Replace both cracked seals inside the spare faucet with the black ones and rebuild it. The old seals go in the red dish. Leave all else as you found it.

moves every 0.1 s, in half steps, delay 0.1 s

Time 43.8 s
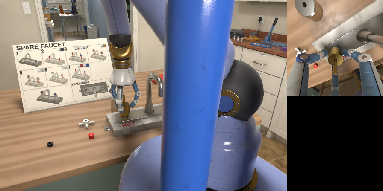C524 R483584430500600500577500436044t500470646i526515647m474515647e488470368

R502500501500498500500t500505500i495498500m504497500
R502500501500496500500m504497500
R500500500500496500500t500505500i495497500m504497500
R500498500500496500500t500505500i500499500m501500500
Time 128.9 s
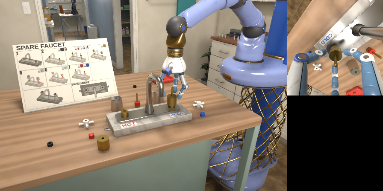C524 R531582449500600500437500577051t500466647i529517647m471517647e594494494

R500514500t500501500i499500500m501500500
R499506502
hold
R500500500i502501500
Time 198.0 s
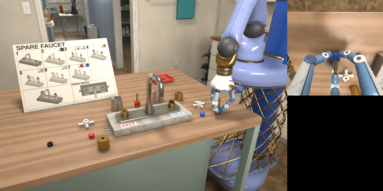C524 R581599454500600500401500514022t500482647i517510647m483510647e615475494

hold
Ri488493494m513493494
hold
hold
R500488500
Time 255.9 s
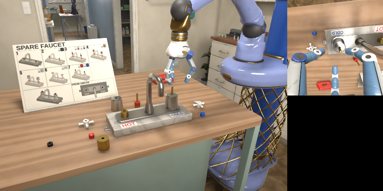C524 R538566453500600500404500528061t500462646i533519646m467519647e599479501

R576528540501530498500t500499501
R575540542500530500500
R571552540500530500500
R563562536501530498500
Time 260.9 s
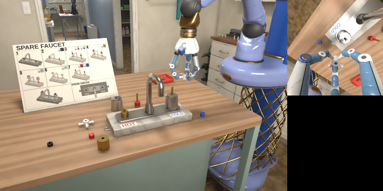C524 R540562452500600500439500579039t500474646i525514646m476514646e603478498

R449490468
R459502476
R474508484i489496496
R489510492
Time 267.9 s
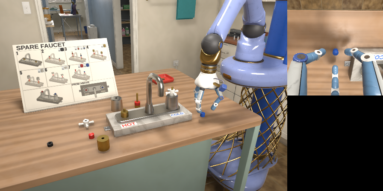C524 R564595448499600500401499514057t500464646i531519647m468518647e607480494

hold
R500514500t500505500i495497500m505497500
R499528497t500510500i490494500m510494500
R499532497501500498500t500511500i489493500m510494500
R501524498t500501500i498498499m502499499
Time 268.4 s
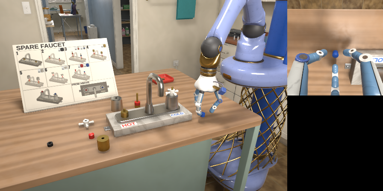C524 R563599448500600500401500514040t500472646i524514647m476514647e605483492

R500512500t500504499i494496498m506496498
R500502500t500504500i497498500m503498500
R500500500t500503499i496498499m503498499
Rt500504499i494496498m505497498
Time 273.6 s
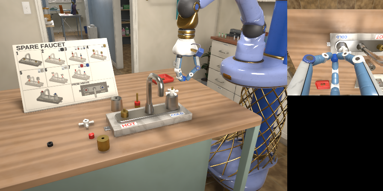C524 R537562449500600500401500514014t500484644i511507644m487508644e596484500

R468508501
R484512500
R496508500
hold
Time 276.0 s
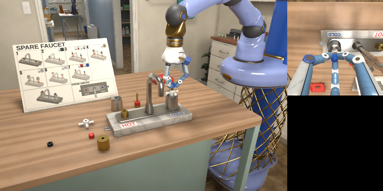C524 R531571449500600500401500514013t500484644i511507644m487508644e592490498

R500508500
R500512500
R500510500t500505498i490496494m511496494
R500508500
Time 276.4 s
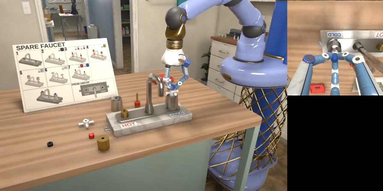C524 R531573449500600500401500514013t500484644i511507644m487508645e592491498

hold
hold
Rt499506497i488494493m514494493
Rt499508497i486493492m516493492
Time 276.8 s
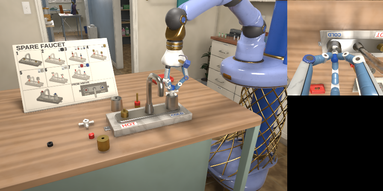C524 R531573449500600500401500514013t500484644i511507644m487508644e592491498

R500504500t499509496m516493491
R500506500i485493491
R500510500
R500514500
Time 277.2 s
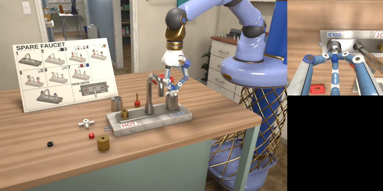C524 R531574449500600500401500514012t500485644i511507644m487508644e592491498

R500516500i485494492
R500520500
R500522500
R500526500t500509496i487492492m513492493
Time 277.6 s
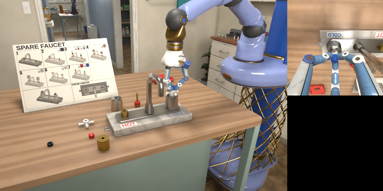C524 R531574449500600500401500514012t500485644i511507644m488508643e592491498

R501528498
R498502499500500500500
hold
hold
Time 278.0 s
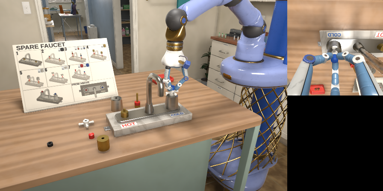C524 R530574449500600500401500514012t500485644i511506643m487507643e592491498

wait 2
Ri487493493m515492492
R501504498
R501502498
R501498498
R500496500
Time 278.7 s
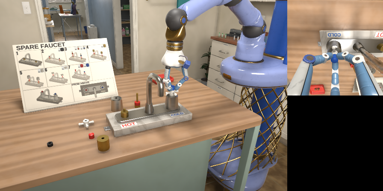C524 R531574449500600500401500514013t500485644i511506644m487508644e592490498

R500494500
hold
hold
R500498500
hold
hold
hold
R500500500
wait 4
R500496500500498500500t500505498i493496497m508496496
Rt500499500i499500500m501500500
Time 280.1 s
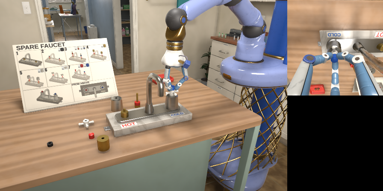C524 R530574449500600500401500514013t500484644i511506644m487508644e592490498

R501496498i501500500m499500500
R501494498500502500500t500499500i501501500m499501500
R500488500t500498499i502501499m499501499
R502478501t500497499i502501499m499501499
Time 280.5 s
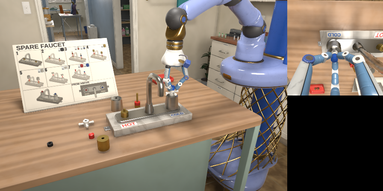C524 R531573449500600500401500514017t500482645i513507645m485509645e592490498

R502468501t500497500i503502500m498501499
R504464500i505503501
R522466498t500497502i506504502m496502502
R543472496t500497502i505503502m496502502
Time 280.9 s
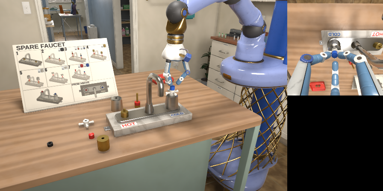C524 R531566449500600500401500514023t500479645i516509645m483510644e595486499

R570484492t500497501i504503501
R590498489499500497500t500498501m498501501
R601512488m498501501
R604524487
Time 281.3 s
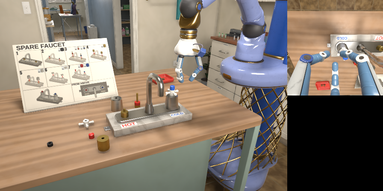C524 R547564447500600499401500514032t500476646i521512646m480512646e605475500

R602534486t500499500
R595544487i501500501
R580552490
R560554493
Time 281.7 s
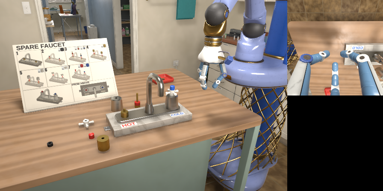C524 R568572444500600499401500514034t500475647i521512646m479512647e614470499

R536550496
R517542498
R507526499
hold
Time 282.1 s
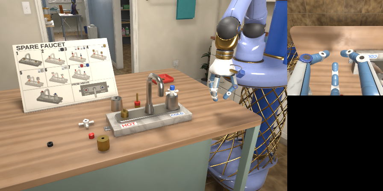C524 R575582443500600500401501514034t500475647i522512647m479512647e615472496

hold
hold
hold
B500502500
B499504500
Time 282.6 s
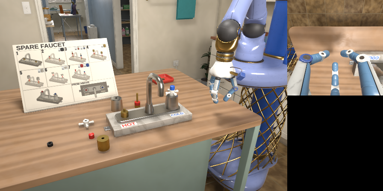C524 R575583443501600499401501514034t500475647i522512647m479512647e615472496

B498507499
B497511499
B496514499
B495517499
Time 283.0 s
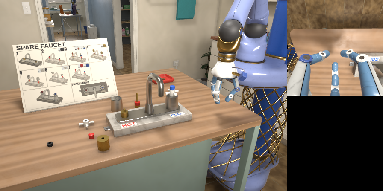C524 R577583440501600499401501514034t500475647i522512647m479512647e618472493

B494519498
B494522498
B493525498
B492528498
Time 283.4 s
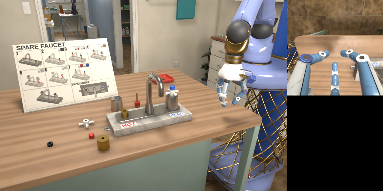C524 R582583434501600499401501515034t500475647i522512647m479512647e623472485

B491531497
B491533497
B491535497
B490537497
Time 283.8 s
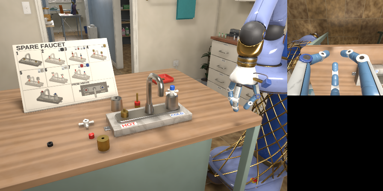C524 R590583423501600499401501516034t500475647i522512647m479512647e632472474

B489539497
B489540497
B489542497
B488543496
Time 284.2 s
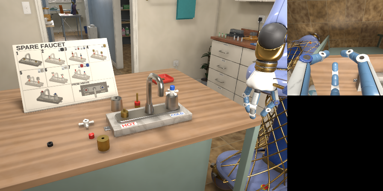C524 R599583410501600499401501517034t500475647i522512647m479512647e642472460

B487544496
B487545496
B488546496
B488546496
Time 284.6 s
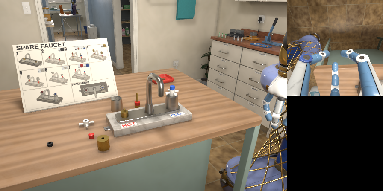C524 R610583396501600499402501518034t500475647i522512647m479512647e653472445

B487546497
B487546497
B487546496
B487545496
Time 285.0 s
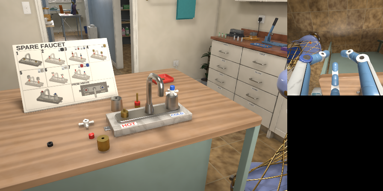C524 R621583380500600499402501519034t500475647i522512647m479512647e664472429

B488544496
B488544496
B488543497
B489541497
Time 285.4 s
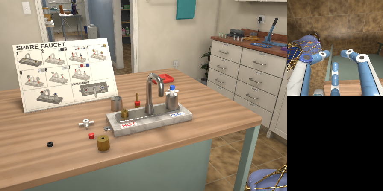C524 R631583365501600499402501520034t500475647i522512647m479512647e675472413

B489539497
B489538497
B490536497
B491534497
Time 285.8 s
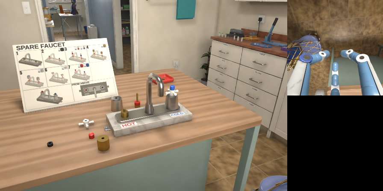C524 R640583351500600499402501521034t500475647i522512647m479512647e684472400

B491532497
B492529497
B493526498
B493524498
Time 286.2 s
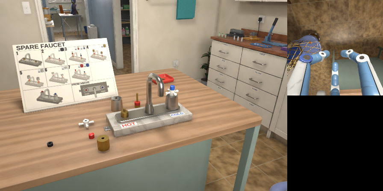C524 R647583341500600499402501522034t500475647i522512647m479512647e691472389

B494521498
B495518499
B496515499
B497512499
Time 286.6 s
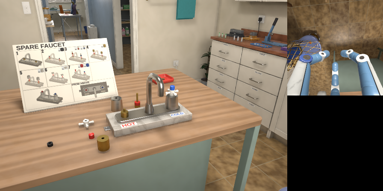C524 R651583334501600499402501522034t500475647i522512647m479512647e695472383

B497509499
B498506499
hold
B501502499
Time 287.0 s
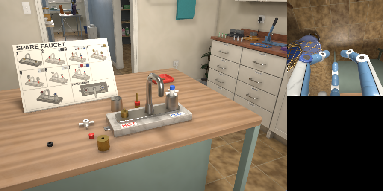C524 R653583331500600499403501522034t500475647i522512647m479512647e696472380

B503505496
B506509491
B509512487
B512516483
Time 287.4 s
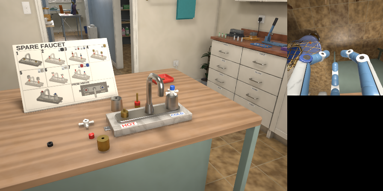C524 R650583329500600499403501524034t500475647i522512647m479512647e694472378

B515520479
B517524475
B520528472
B522531468
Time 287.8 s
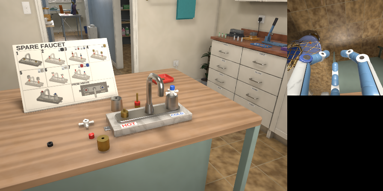C524 R640583326500600499405501531034t500475647i522512647m479512647e686472370

B525534464
B528537461
B530541458
B532543454
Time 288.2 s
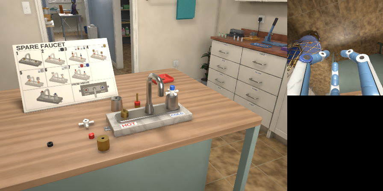C524 R622583320500600499409501541034t500475647i522512647m479512647e672472359

B535546451
B537548449
B538551447
B540553445
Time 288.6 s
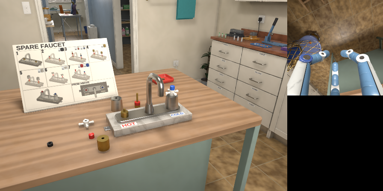C524 R597583317500600499416501554034t500475647i522512647m479512647e653472347

B541554443
B543555441
B544557439
B545559438
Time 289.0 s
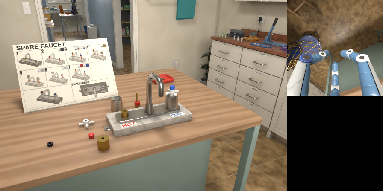C524 R569582317500600499426501567034t500475647i522512647m479512647e628472337

B546560437
B547560436
B547560436
B546560436
